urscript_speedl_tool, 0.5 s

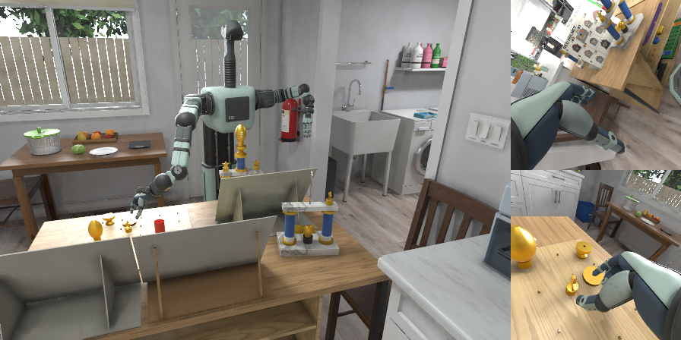R -496 643 1221, -37 88 -29, -65 -2 76, 28, tips 13 12 104, 13 67 105, 5 36 62, -8 34 56. L 294 459 1880, 1 100 0, 12 0 99, 81, tips 13 10 103, 18 -89 104, 3 -90 105, -11 -90 102. Base. Camera 1507, 0 34 94, 100 -1 0

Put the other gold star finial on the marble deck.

speedl(in_tool([0.027, 0.013, 0.036, -0.01, 0.00, 0.02]), a=5) # right
rq_move(167) # right
set_thumb([0.000, 0.000, 0.000]) # right
set_index([0.000, 0.000, 0.000]) # right
set_middle([0.000, 0.000, 0.000]) # right
set_ring([0.000, 0.000, 0.000]) # right
speedl(in_tool([-0.002, 0.002, 0.001, 0.00, 0.00, 0.00]), a=5) # left
rq_move(0) # left
set_thumb([0.000, 0.000, 0.000]) # left
set_index([0.000, 0.000, 0.000]) # left
set_middle([0.000, 0.000, 0.000]) # left
set_ring([0.000, 0.000, 0.000]) # left
set_base([0.000, 0.000, 0.000])
